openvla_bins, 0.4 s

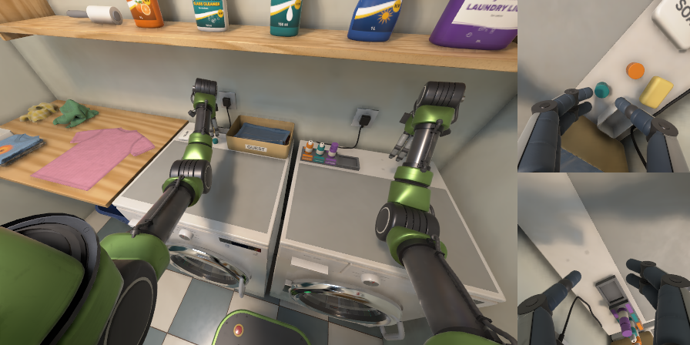R 507 -80 685, 0 69 73, -62 57 -54, 64, tips 0 -41 145, 12 40 146, -12 39 146. L -218 -194 899, 1 70 72, -38 -66 64, 31, tips 0 25 145, 12 -23 146, -12 -24 147. Base. Camera 583, 0 -69 -73

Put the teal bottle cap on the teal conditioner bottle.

128 128 128 128 128 128 130 128 128 128 128 128 128 128 128 128 129 128 128 128 128 128 64 128 128 128 128 128 128 128 128 128 128 128 128
